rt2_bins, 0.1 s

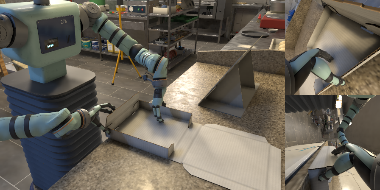R 418 -99 53, 49 55 -68, -33 84 44, 75, tips 15 -4 105, 18 81 107, 5 86 105. L 544 84 26, 20 31 -93, -20 94 27, 65, tips 12 2 105, 16 -76 105, 3 -76 105. Base. Camera 876 -640 516, -45 77 -45, 86 50 -1

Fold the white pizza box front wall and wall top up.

0 138 128 128 128 128 128 66 128 128 128 128 128 128 128 128 128 139 128 128 128 128 128 54 128 130 127 128 127 127 128 128 128 128 128 128
